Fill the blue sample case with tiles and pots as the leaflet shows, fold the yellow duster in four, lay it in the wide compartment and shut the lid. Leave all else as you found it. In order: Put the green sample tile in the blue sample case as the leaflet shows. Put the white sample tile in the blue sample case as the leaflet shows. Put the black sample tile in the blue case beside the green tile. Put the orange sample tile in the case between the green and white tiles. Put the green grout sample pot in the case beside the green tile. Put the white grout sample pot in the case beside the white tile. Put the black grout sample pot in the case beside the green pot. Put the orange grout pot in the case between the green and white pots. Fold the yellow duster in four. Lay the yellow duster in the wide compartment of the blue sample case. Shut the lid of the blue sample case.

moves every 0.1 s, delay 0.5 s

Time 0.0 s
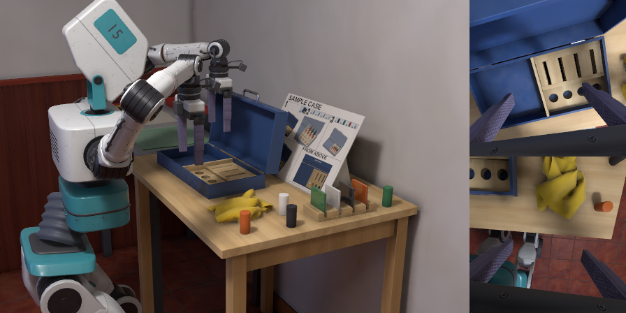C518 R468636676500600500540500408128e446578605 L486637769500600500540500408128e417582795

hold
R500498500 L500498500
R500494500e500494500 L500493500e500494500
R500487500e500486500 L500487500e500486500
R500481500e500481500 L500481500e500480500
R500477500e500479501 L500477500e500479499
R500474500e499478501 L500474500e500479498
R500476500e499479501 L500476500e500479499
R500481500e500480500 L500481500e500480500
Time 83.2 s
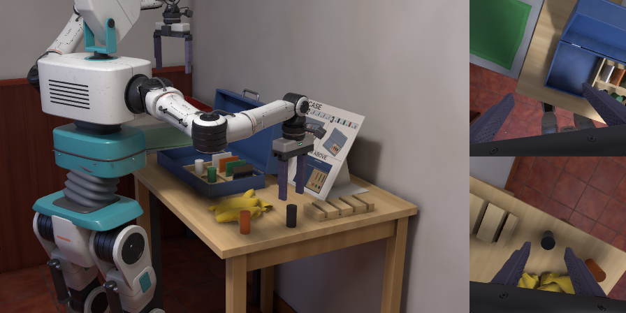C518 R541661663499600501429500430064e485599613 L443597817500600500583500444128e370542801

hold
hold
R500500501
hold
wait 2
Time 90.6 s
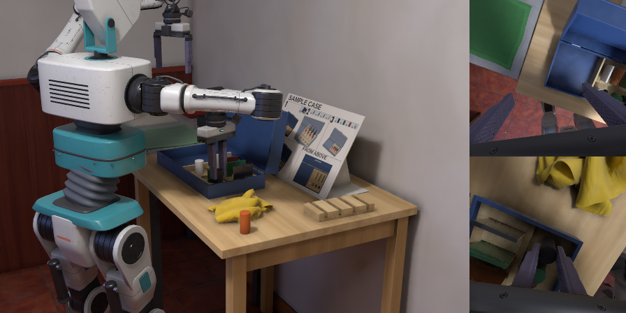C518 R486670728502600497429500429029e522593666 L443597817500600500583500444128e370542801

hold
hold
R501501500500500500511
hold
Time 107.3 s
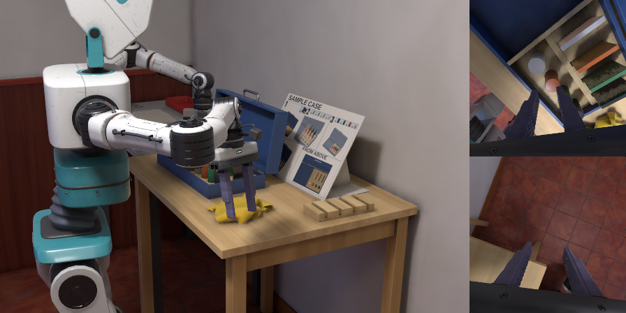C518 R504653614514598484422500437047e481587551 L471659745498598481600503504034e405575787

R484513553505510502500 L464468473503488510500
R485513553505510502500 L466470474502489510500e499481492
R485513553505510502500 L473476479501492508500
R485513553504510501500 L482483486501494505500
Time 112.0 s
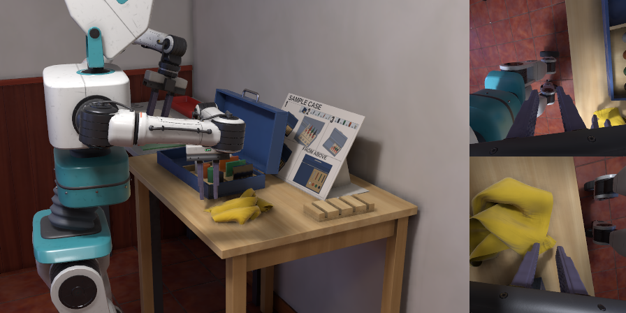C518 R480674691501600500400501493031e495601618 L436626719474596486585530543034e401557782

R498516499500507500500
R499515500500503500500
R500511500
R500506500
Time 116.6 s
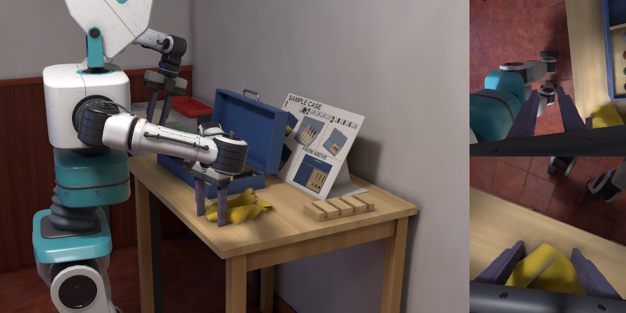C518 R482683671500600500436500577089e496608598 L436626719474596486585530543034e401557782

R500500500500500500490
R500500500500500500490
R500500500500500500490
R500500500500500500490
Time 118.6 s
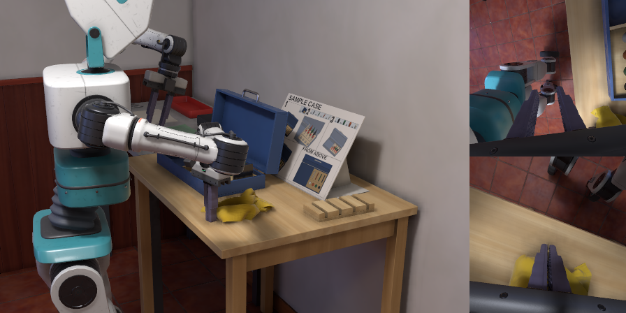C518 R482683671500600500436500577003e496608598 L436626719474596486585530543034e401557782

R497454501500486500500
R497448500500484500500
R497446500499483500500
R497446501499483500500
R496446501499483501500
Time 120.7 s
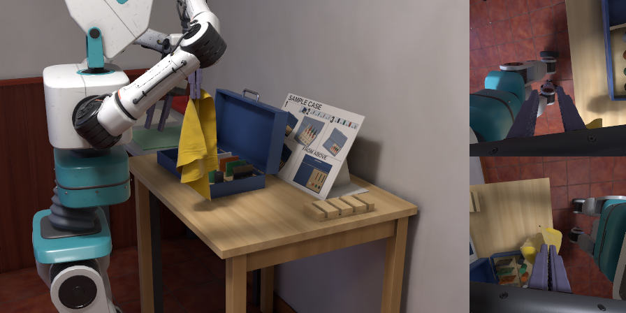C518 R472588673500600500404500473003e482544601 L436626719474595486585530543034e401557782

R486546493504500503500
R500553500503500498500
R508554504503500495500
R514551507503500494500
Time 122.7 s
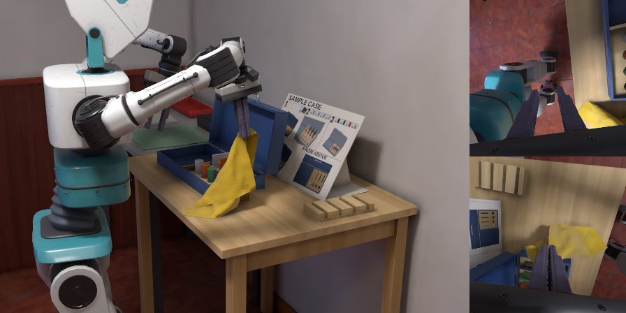C518 R511624694515598513413520456003e490558609 L436626719474596486585530543034e401557782

R514501506501500498500
hold
R500499501
hold
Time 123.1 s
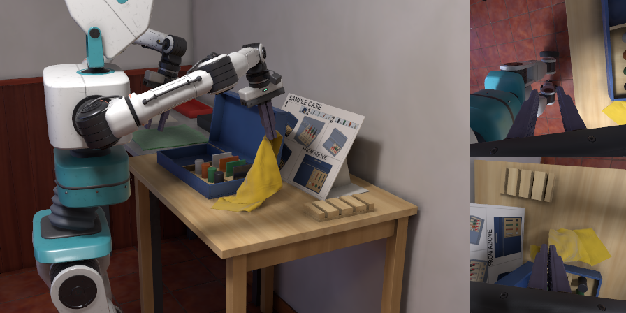C518 R530629704524596512414527456003e490565623 L436626719474596486585530543034e401557782

hold
hold
hold
hold
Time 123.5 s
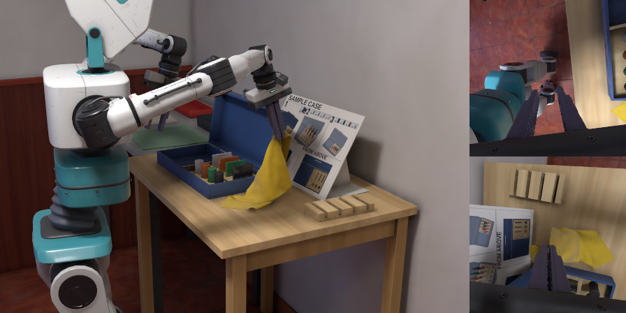C518 R535629707526596513415529456003e489567628 L436626719474596486585530543034e401557782

hold
hold
hold
hold
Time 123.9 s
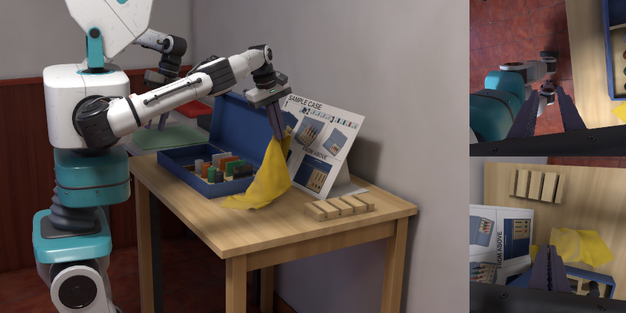C518 R535629707526596514415529456003e489567628 L436626719474596486585530543034e401557782

hold
hold
hold
R502508502500500499500 L507505497500497499506
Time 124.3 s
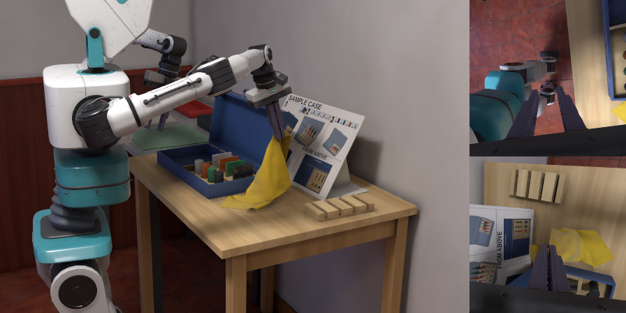C518 R535629707526596514415529456003e489567628 L436626719474596486585530543034e401557782

R505517505501500498500 L515512494500494497500
R509528508502500496500 L524520491501490494500
R511536510502500495500 L532526488501487492500
R512541511503500495500 L536530485501486492500e521497492
R513542512503500495500 L538532485501485491500
R513541511503500495500 L540531485501484490500
R511539511502499495500 L540531485500484490500
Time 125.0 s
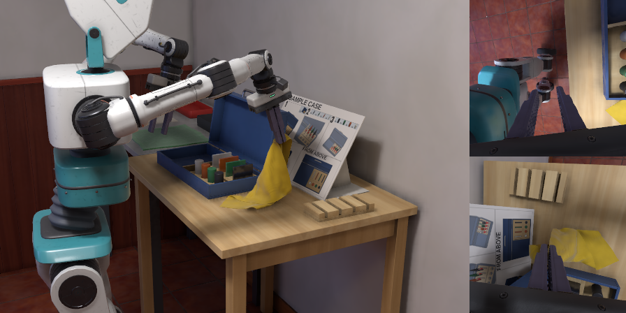C518 R537634708528595514415531457003e489569629 L440630717478596485583527549034e403557782

R508530508502500496500 L539531485500484490500
R506520506502500498527 L539531486501485490500
R504510503501500499500 L539531486501485490500e532500476
R501502500500500499537 L539531486501484490500e532506477
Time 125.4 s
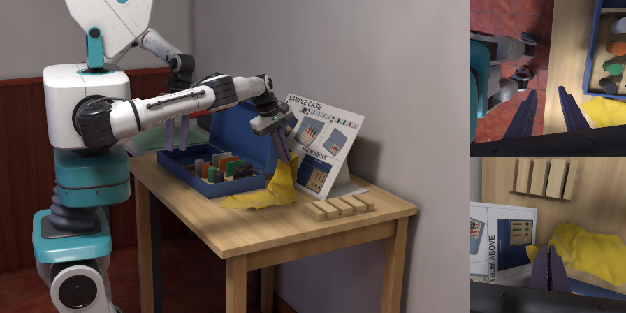C518 R542652713534592517418538458003e490578632 L456643711493598484573516566040e412557778

R499491499500499500500 L538529487501484490500
R497484497500498501500 L535527487500486491500e529518480
R491490492499493505500 L528521490500489493500e521522489
R484503486498487509500e509496480 L519514494500492495500e514518493
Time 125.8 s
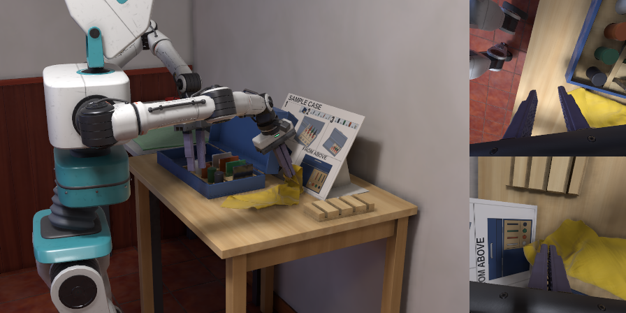C518 R545664716538590520420543459003e489587635 L473657705510598486558506581040e425558771

R480509482497484510500 L510507497
R479509481497483510500 L504502499500499498500
R479510482497483511500
R479510481497484511500
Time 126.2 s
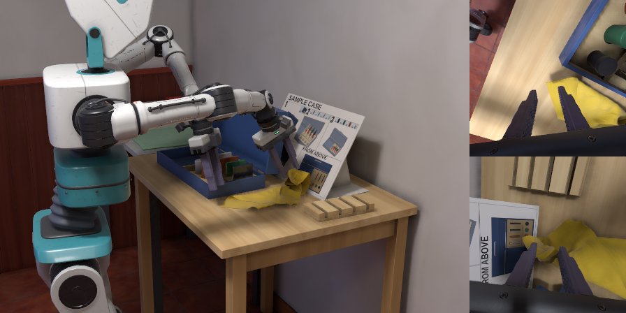C518 R544660715537591521420542457040e490585634 L488669699524597490539499592040e438562761

R479509481497484511500
R479509480498484511500
R479509480497484511500
R480509480497484511500
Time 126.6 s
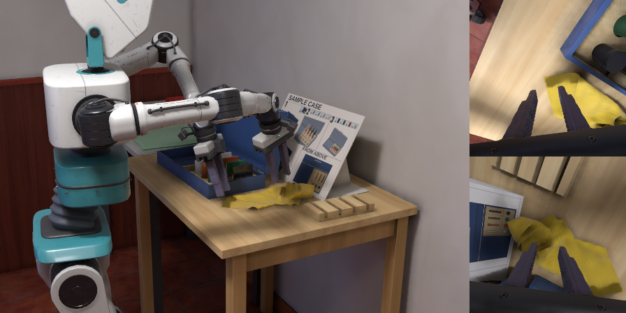C518 R536663708518596523428529437040e494585625 L492672698528596492534498594040e442567759

R480509481497484511500
R481508481497485510500
R485506484498488508500
R490503489499491505500
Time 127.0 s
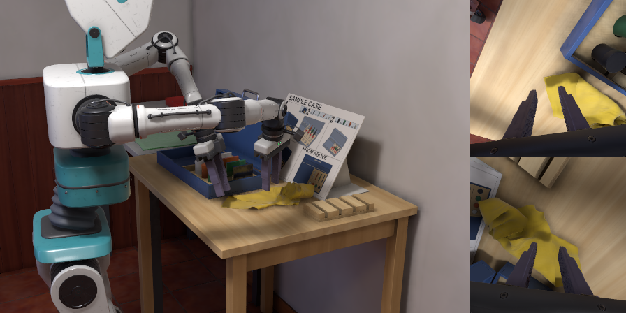C518 R528667701499598522440517422040e496589619 L492672698529595492534498594040e442567760

R495502495499495503500
R498501499
hold
hold
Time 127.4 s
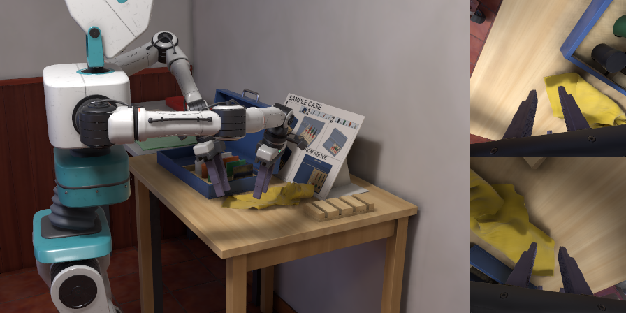C518 R518671691477596515461505408040e496593617 L492672698529595492534498594040e442567760

R502504506501498501504 L504504499499498498504
R504511512502496502500 L509510499499495496500
R503520511502496501500 L508520500499496497500
R502526505501498500500 L503525500499498498500e506523502
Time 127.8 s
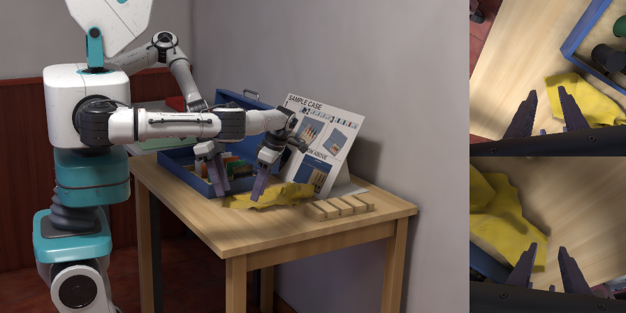C518 R516671689473595512466502406040e496595617 L492672698529595492534498594040e442567760

R501522501 L500521499e504524503
R500514500 L500514500e502518503
R500507500 L501507500e501509501
R500503500 L500504501e500504501
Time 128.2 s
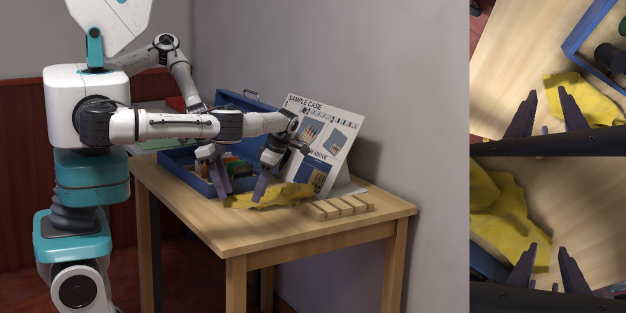C518 R517675692470595513470504405043e495597622 L494675698532594492530498595040e443569759

Le500504501
R500503500500500500460 L500504501500500501460
R500503500500500500460 L500504501500500501460
R500503500500500500460 L500504501500500500460
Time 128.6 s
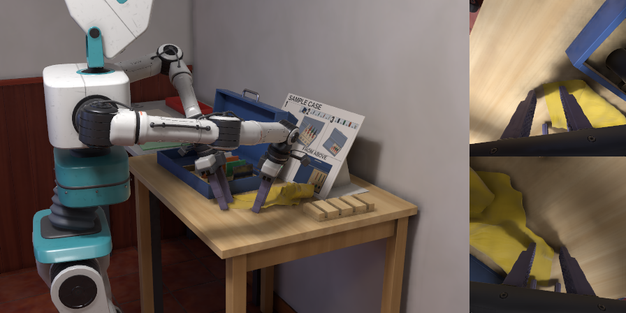C518 R518682693471595513471504405044e493602625 L494682698534594492529498596043e445577760

R500503501500500500463 L500504501500500500460
R500503498500500501500 L498504499
hold
hold
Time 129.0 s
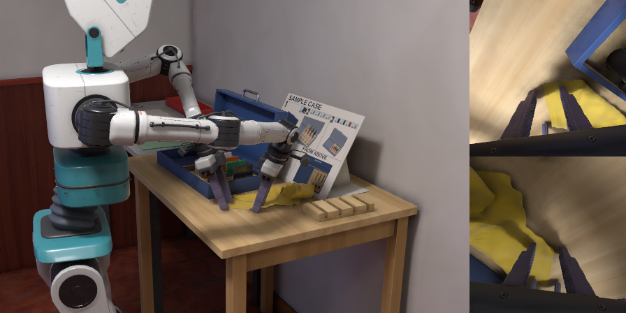C518 R518682693471595513471504405044e493602626 L494682698534594492529498596044e445578760

R500504499499500500500
hold
hold
R498494496499502500500 L498494498499503501500
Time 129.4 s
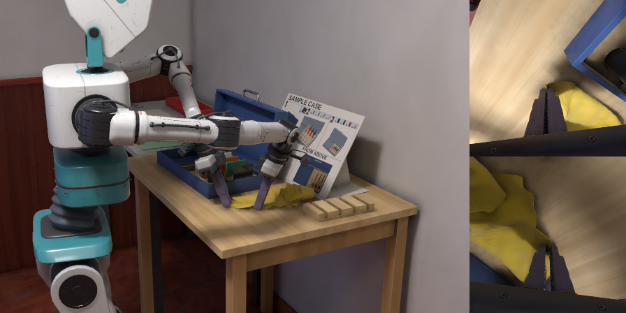C518 R518682693470594514471505405009e493602625 L495682698534594493529497596002e445578760

R496482493499504500500 L496483497499505500500
R493465490499507500500 L496466495498507498500
R490453487498509501500 L494454494498509498500e482471510
R489449485498510501500 L493449493498510498500e479468510
R488449483498511501500 L492448492498511498500e477472510
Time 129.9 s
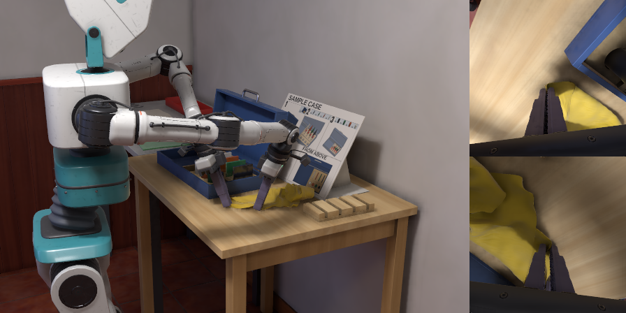C518 R518682693471595514471505405009e493602625 L495682698534594492529497596002e445578760

R486448483498511500500 L490449492498511498500e476476510
R483449483499510501500e498468471 L488450491498511498500
R481451481499510501500 L487450489499510499500
R481452480499510501500 L486452488499510499500
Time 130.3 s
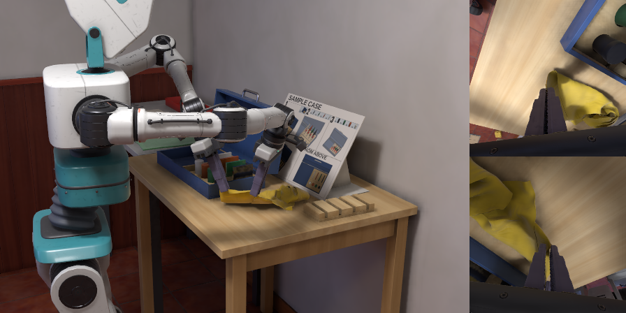C518 R514666688473595515460503409009e497594614 L492666696535592486540499592002e440570764

R479453480499509501500 L484453487499510500500
R477453480499509501500 L482454487499510500500
R475455479499509501500 L481455486499510500500
R474456479499509501500e487477475 L480457485500510500500e489486498
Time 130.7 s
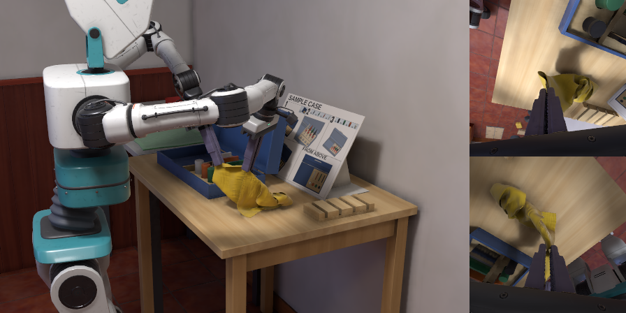C518 R508644681476595518445502416009e498580600 L488644692536591477554500584002e429559769

R474457479500509501500e485477476 L480457485500509500500e490484495
R473456478500509501500 L479457485500509500500
R473457478500509501500 L478458484500509500500
R472459478499509501500 L478460484500510501500
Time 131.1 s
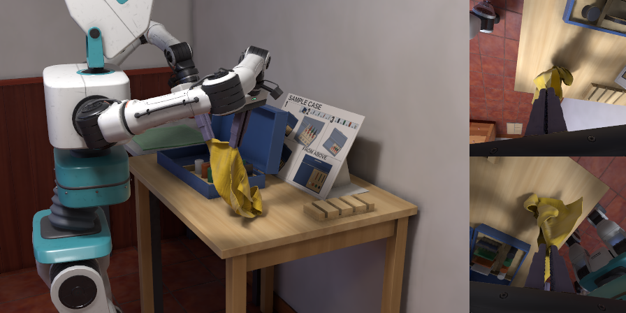C518 R498623672479596520434501425009e494569588 L481623686533590471566500575002e422553770

R468469475499510501500 L475469481501511505500
R464482472500510500500e480492470 L471483479502512509500
R465504472500510500500e481501467 L473505478503511512500
R470525477500509501500e486511469 L477526481503509513500
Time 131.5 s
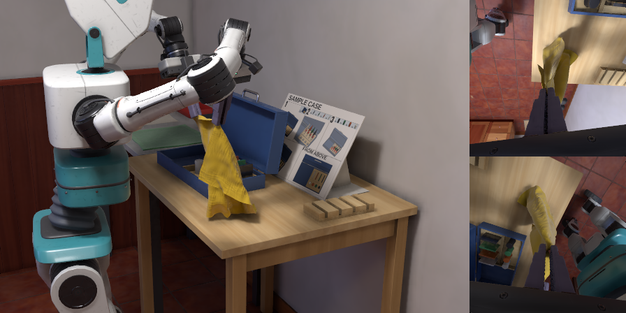C518 R487604662481595523424501435009e488560576 L471604680529590467576500565002e417547769

R484543487500505502500e495519478 L488543489502506510500
R499551497500502501500e503521489 L501551498500503505500
R514549507e509518500 L515550508500501502500
R527542515e514515509 L527543515
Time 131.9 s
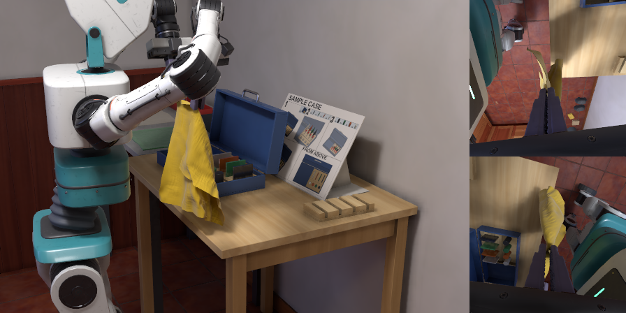C518 R473593651486596526415502448009e480554565 L460593671515592465585506552002e419543764

R538533520500500500500e517510518 L538532520
R545524522e517507522 L545524523
R548519524 L547520524
R548519524 L547519524e510517501
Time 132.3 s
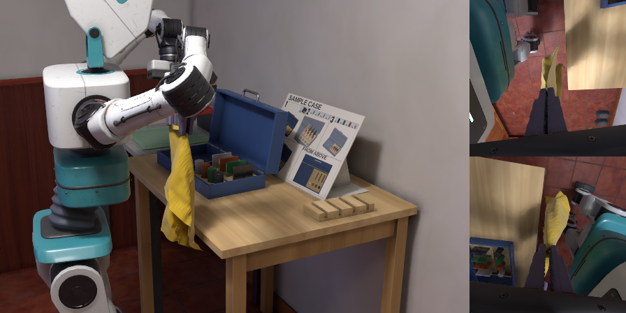C518 R468612647487595526411500454009e477561555 L456612668501594467588515545002e428547760

R548519524 L547519524e511515498
R548518525 L548519524e513517496
R549518525 L547519525e514517493
R549518525 L547519524
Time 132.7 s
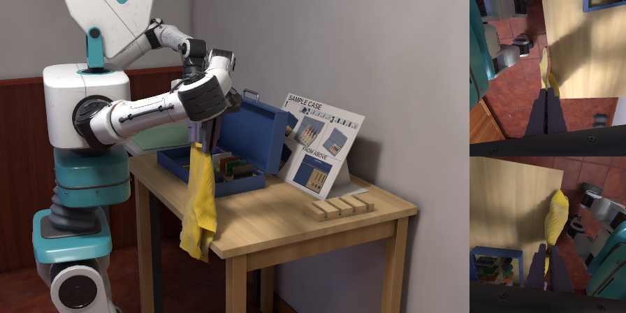C518 R484625655485595526411499454009e484566562 L473625677500594467588516545002e434556763

R548518525 L547518524500500499500
R548518525 L547518524
R547517524 L546518523
R545516523 L544517522
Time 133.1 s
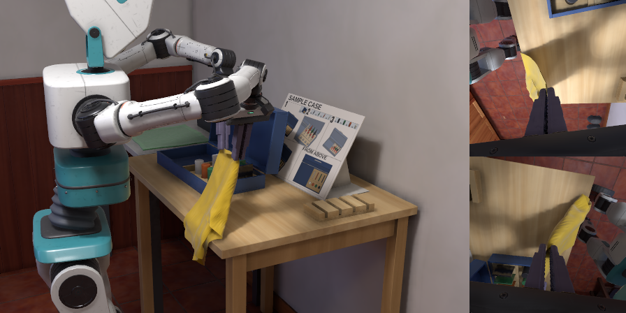C518 R505633666485595526411499454009e491570574 L494633687500594467588516545002e439564762

R536513518 L535513517
R525509513 L524509512
R513503507 L513504505
R504500502 L504500501
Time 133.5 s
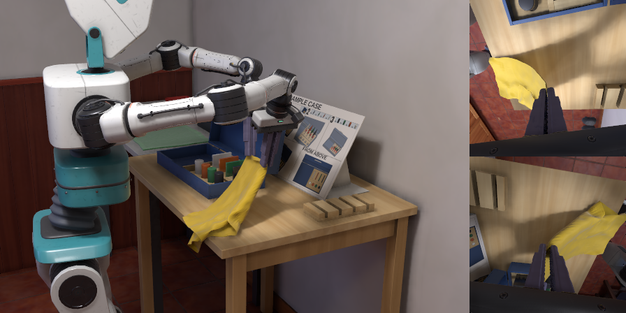C518 R525642676485595526411499454009e496576591 L514642698500594467588516545002e446573757

hold
hold
hold
hold
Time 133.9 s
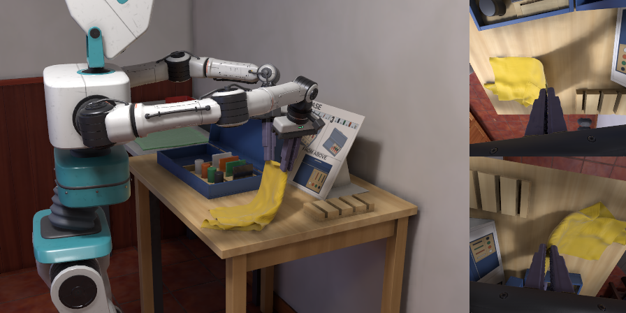C518 R538647683486595527411500454009e497582609 L527647705500594467588516545002e454581746

R492502497502502501500 L493503497501502498500
R481505493504504502500 L484507494502504496500
R469508488506505503500e501499452 L474511490503505494500
R461511484508506504500 L466515487504507493500
R458515483507506504500 L462519486505506494500e483488522
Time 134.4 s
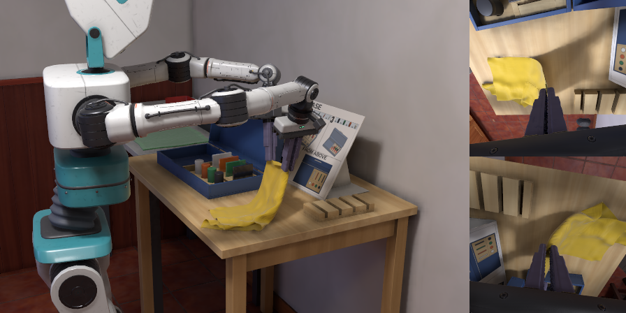C518 R539647683487595527411500454009e497582610 L528647705501594467588515545002e454581745

R459518484505504503500 L461522486505505497500
R461521485503502502500 L462525486506503501500
R464523486 L463527487507501503500
R467523486 L466527488507500503500
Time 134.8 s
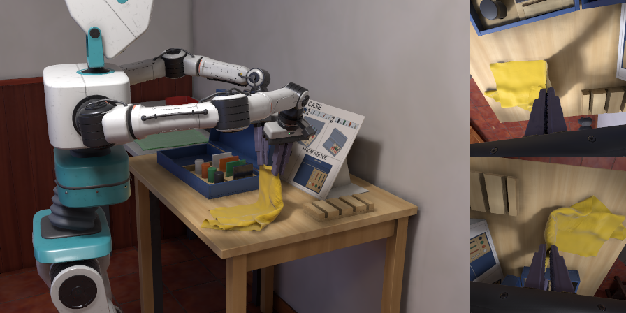C518 R529650680486593534408501460009e498582597 L520651701506595471591507541002e450579753

R470522487 L468526489506500503500
R475520489 L473525492504500502500
R480518491e497502493 L478523494503501501500
R482517492 L480523494
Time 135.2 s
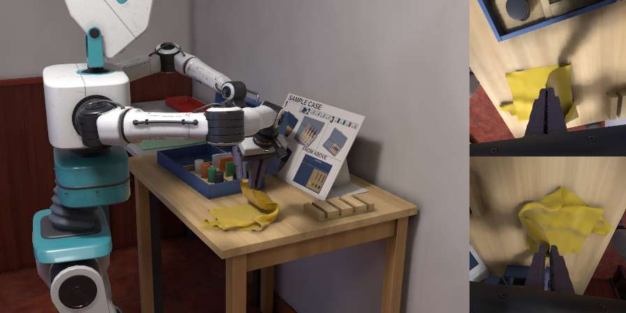C518 R512658673486590541406501465009e495585578 L503661695508597478594500535002e445575760

R484517492 L480523495
R486516492 L482521496e505504494
R489513493499500500511 L486518497501500501518
R494507495 L492511500
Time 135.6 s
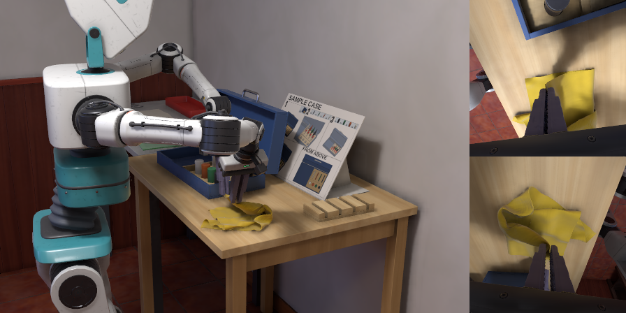C518 R500666669485590541406501465009e492588570 L492670691506598484593500536002e446576758

hold
R502500498 L499503503502500501500
hold
hold
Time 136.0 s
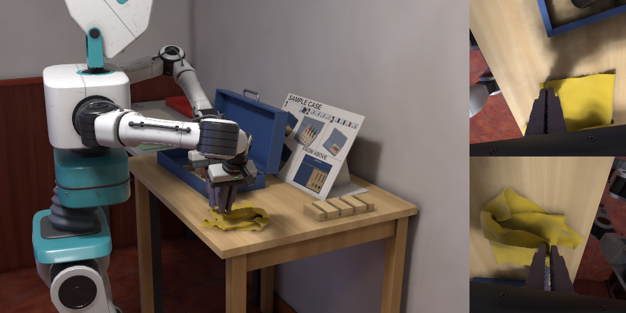C518 R492673666485590541406500465009e491589568 L484679687506599484594500535002e448578757

hold
hold
hold
hold
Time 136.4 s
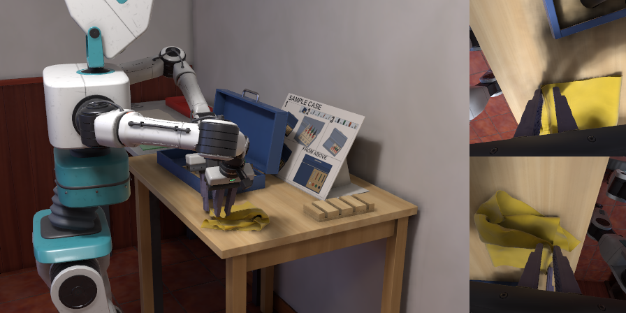C518 R490675665485590541406500465020e491590567 L482681687506599485594500535020e448579756

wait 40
R499499500500500500520 L499499500500500500520
R495495498 L495494498
R491488497500499500500 L491487497500499500500
R495475499500498500500 L494475498500498500500
R501466503500496500500 L498466500500496500500
R508476508500490500500 L500474502500490500500
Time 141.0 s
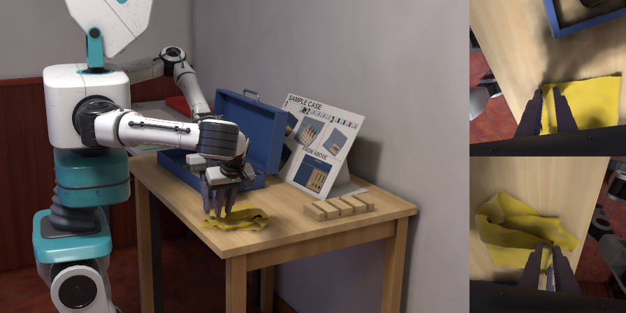C518 R491675665485590541406500465020e491590567 L482681687505599486594500535020e448579756

R511492513500484500500 L500488503500484501500
R513500515500481501500 L500496504500482501500
R514501515500481500500 L500498505500482500500
R513502514500482500500 L499498505500481500500e497491500
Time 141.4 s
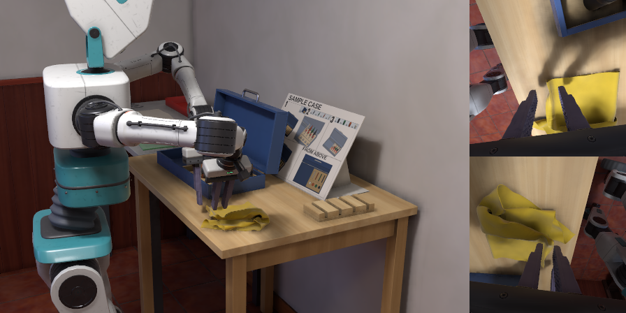C518 R489667664484590540407500463020e490588565 L480673686506599486593500537040e447575757

R513502514500482500500 L499498504500481500500e498491498
R513502513500481500500 L500498504500482500500e499493497
R514502514500481499500 L500498504500482500500
R514502514500482499500 L499497504500482500500
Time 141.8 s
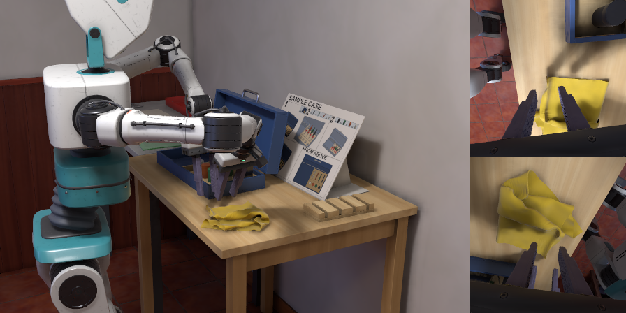C518 R494663670475590535418500442040e493587572 L480668688508599488582500557040e445570758

R513502514500482499500 L499498504500482500500
R512503513500482498500 L500499503500481499500
R512504513500482497500 L501500502500481498500
R510504513500482496500 L502501501500482497500
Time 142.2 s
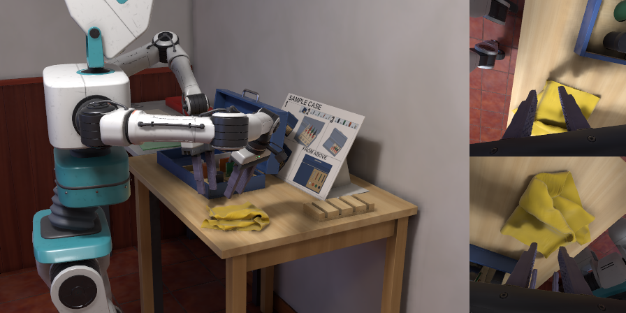C518 R499664676465590527438499422040e497590586 L479667690512599490563500578040e444566757

R508504514499482495500 L503502501499482496500
R506505514499482494500 L504503500499482494500
R505506514500483493500 L504504498499483493500e505495489
R504506513500483492500 L505504497500483493500
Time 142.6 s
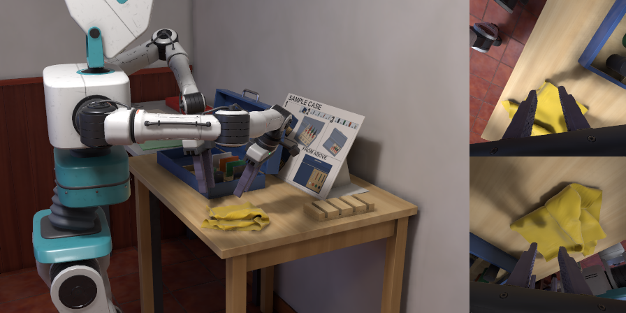C518 R505665682461590517461500408040e498593602 L479666691515599494538500592040e443564757

R504506513499483491500 L506504498500483493500
R503506515499484491500 L505505498500483492500
R503506515500484492500 L505505498499483492500
R503506514500484492500 L505504497499484492500
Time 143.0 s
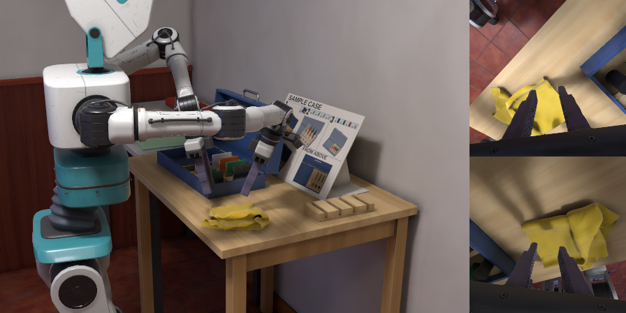C518 R508667688464593505488501401040e496593618 L481667692523597498512499599040e444563754

R504506513500485493500 L505504498500485493500
R503504511500488494500 L504504499500488494500
R502503507500492496500 L503502499500491496500
R501501503500496498500
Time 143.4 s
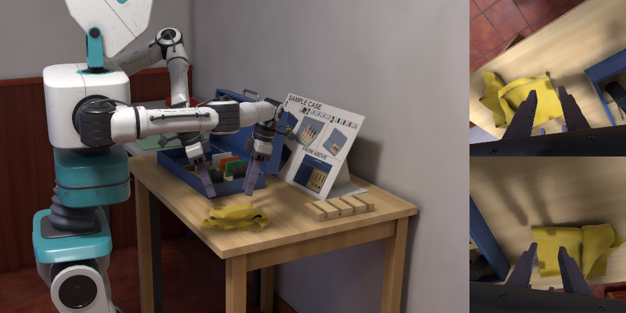C518 R509669694475597497513500401040e493593629 L483669691534594505487499599040e448563749

L500500500500499499500
L500501500
hold
L500500500
